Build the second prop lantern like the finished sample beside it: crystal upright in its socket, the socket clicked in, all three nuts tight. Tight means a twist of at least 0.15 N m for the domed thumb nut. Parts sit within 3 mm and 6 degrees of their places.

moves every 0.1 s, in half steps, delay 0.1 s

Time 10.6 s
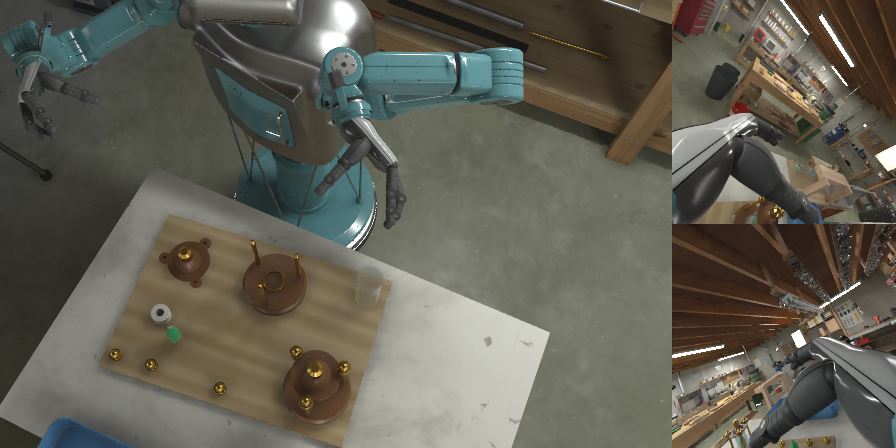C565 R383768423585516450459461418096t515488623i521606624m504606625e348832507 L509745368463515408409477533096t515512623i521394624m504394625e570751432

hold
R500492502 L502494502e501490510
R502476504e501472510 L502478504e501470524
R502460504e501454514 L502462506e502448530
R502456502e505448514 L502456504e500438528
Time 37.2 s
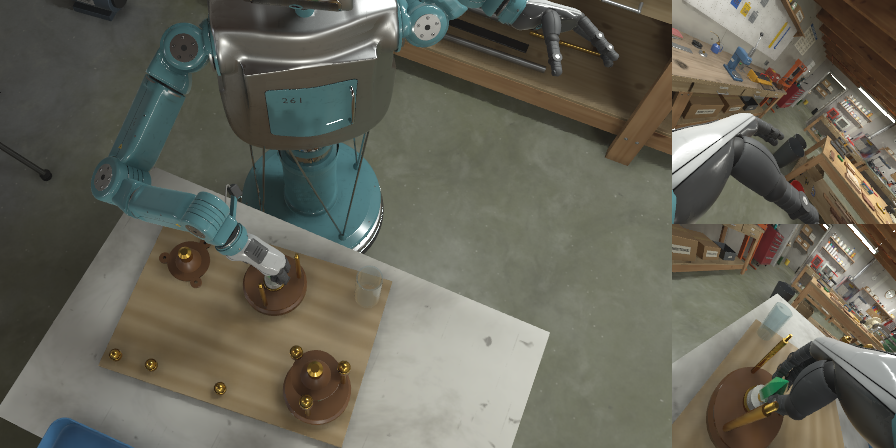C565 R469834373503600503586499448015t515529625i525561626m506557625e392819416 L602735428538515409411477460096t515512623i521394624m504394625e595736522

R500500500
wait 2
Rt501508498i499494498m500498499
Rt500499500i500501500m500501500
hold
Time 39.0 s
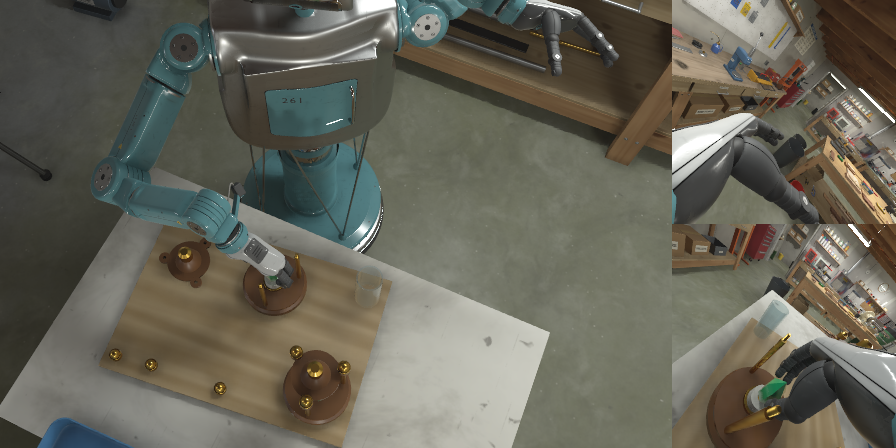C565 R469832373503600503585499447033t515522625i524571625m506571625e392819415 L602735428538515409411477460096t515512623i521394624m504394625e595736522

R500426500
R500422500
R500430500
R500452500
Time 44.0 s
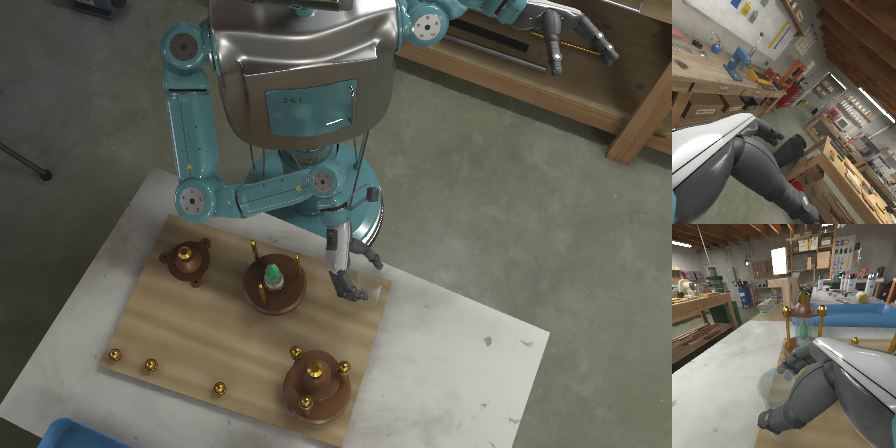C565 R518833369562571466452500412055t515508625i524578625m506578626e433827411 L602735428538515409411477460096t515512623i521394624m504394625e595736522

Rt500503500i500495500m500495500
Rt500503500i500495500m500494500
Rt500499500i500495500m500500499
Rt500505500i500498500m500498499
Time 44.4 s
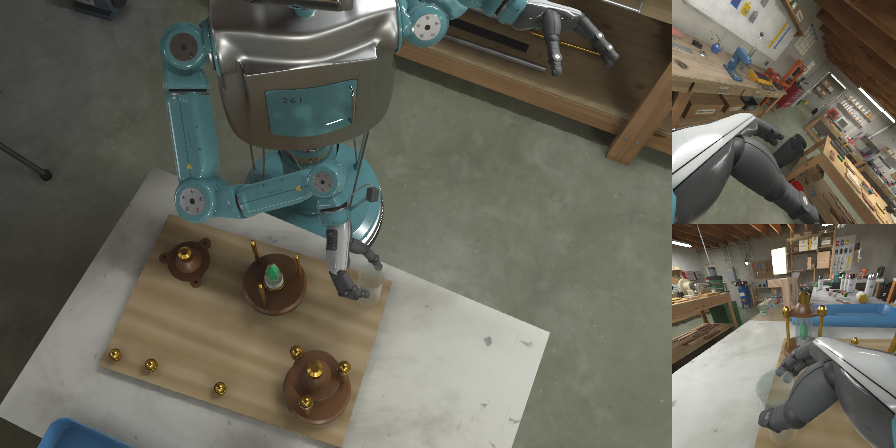C565 R518833369562571466452500412050t515508625i524573626m506574626e433827411 L602735428538515409411477460096t515512623i521394624m504394625e595736522

Rt501514499i500496499m500495498
R500496500t501522497i499493498m500491497
R500488500i499491498m500490497
R500474500t501521497i499489498m500488497
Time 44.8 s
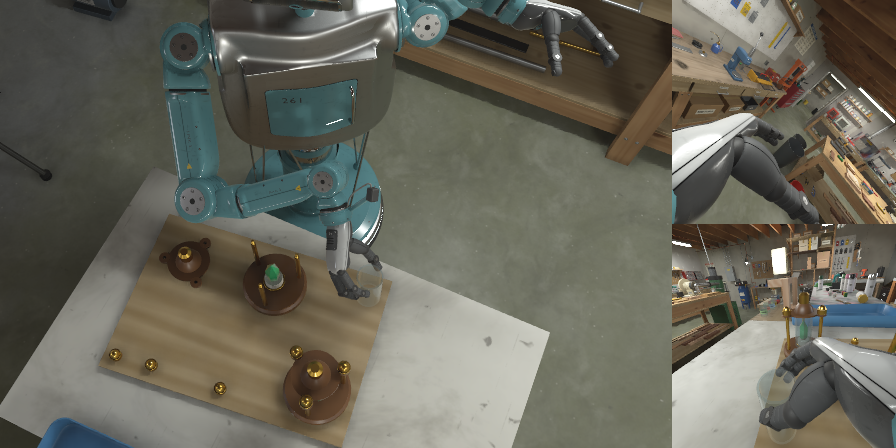C565 R518832368562571466452500412047t515511624i524573625m506574625e433827411 L602735428538515409411477460096t515512623i521394624m504394625e595736522

R500464500
R500462500
R500468500
R500478500
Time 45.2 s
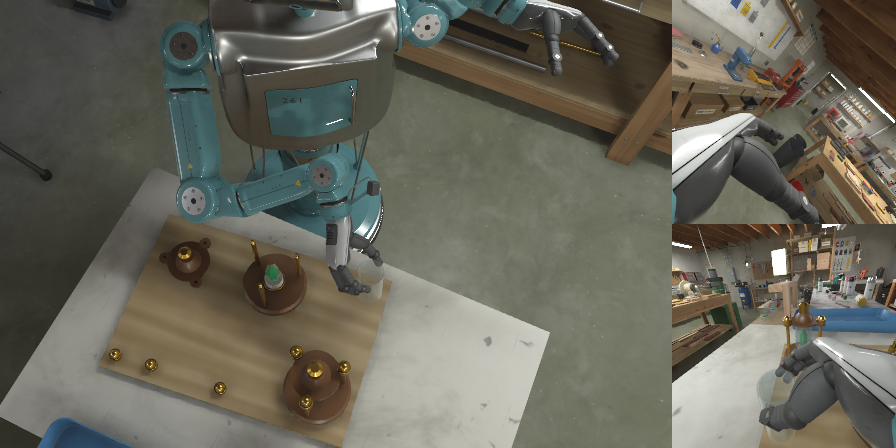C565 R518826368562571466452500412047t516511624i524572625m507573625e435825410 L602735428538515409411477460096t515512623i521394624m504394625e595736522

hold
hold
R500498500500498500500
R498486500500490500500e485490492
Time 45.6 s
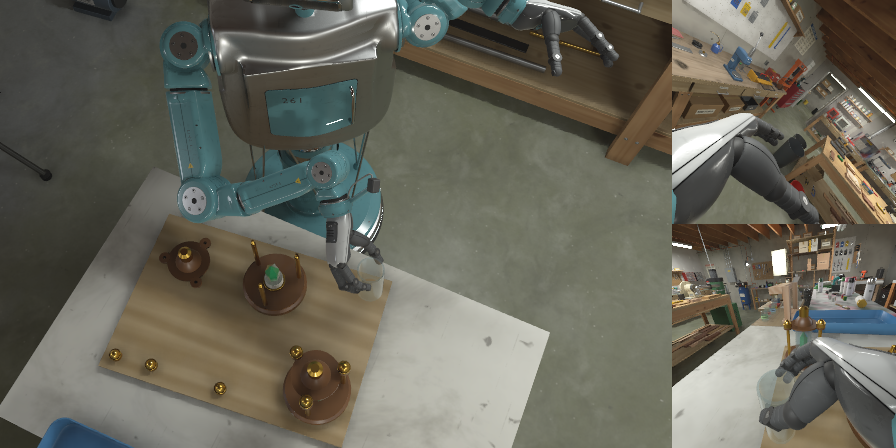C565 R518824368562571467452500412047t516511624i524572625m507573625e435823409 L602735428538515409411477460096t515512623i521394624m504394625e595736522

R494472499500482500500e474484487
R488460497500474500500e464480486
R484454498500468500500e454480487
R478452498500464500500
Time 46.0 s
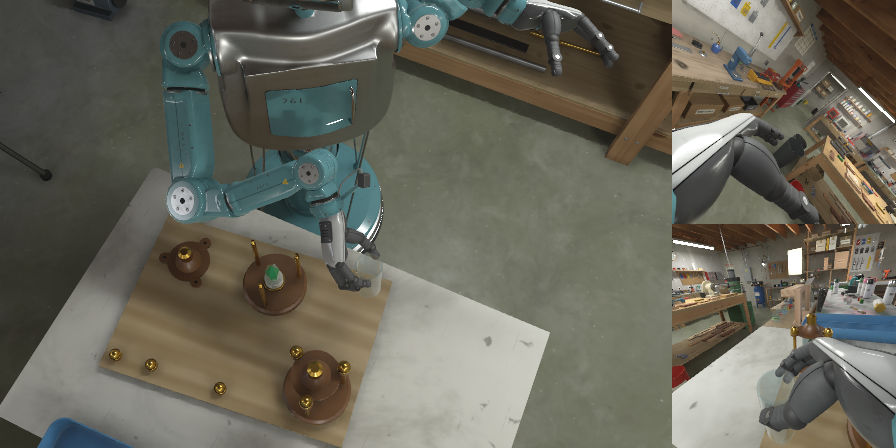C565 R516817369566571476466500406047t516511624i524572625m507573625e431821407 L602735428538515409411477460096t515512623i521394624m504394625e595736522

R474454499500462500500
R470456497500462500500
R466456500500464500500
R464458500500464500500
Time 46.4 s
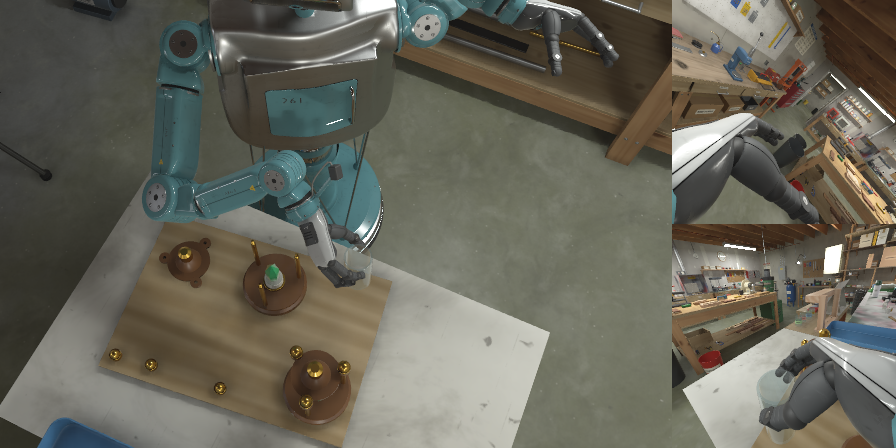C565 R511808369570571495493500400047t516511624i524572625m507573625e420816405 L602735428538515409411477460096t515512623i521394624m504394625e595736522

R464462500500462500500
R462464500500464502500
R460466500500464502500
R458468501500464500500
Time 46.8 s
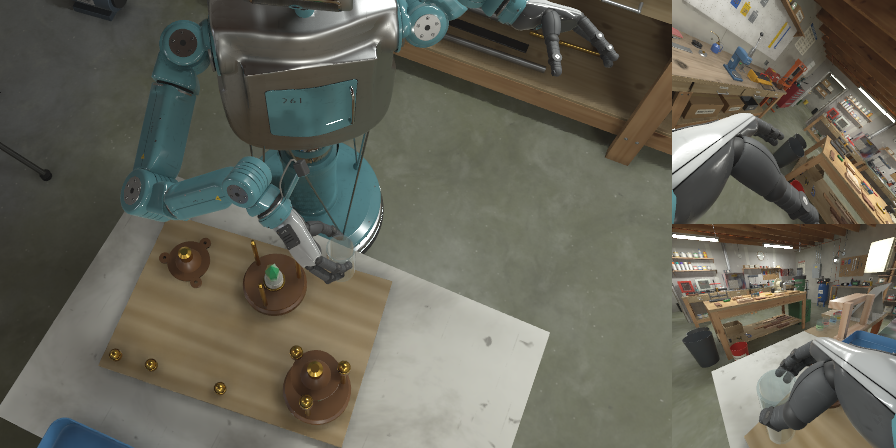C565 R501799370568572516523500403047t516511624i524572625m507573625e409811405 L602735428538515409411477460096t515512623i521394624m504394625e595736522

R456470501500464500500
R456472501500462500500
R456474501500462500500
R454478503500464500500
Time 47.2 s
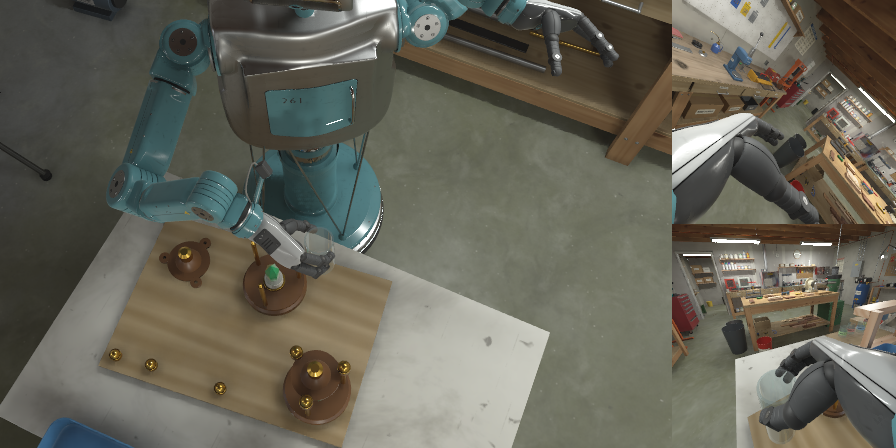C565 R493793371562572531545500411047t516511624i524572625m507573625e404808405 L602735428538515409411477460096t515512623i521394624m504394625e595736522

R452482503500464502500
R450490504500464502500
R452496503500464502500
R452506503500462500500
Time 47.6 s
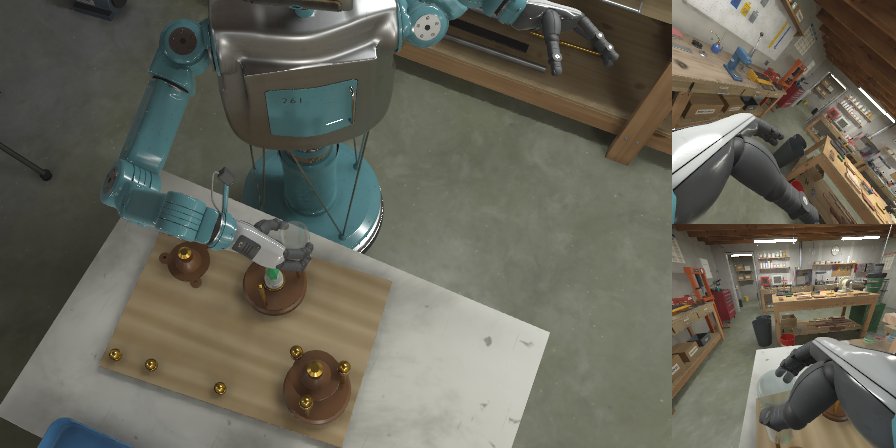C565 R482790372551572546567500426047t516511624i524572625m507573625e402805405 L602735428538515409411477460096t515512623i521394624m504394625e595736522

R456514503500462500500
R462528502500464500500
R472538501498464500500
R482546500498464502500
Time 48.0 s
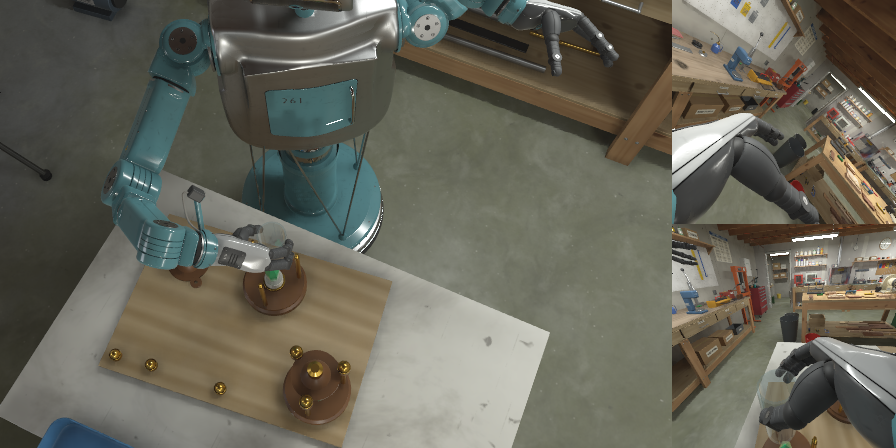C565 R473795373537572558585499447047t516511624i524572625m507573625e403804404 L602735428538515409411477460096t515512623i521394624m504394625e595736522

R490550499500464502500
R496558500500474502500
R500568500500484502500
R500576500
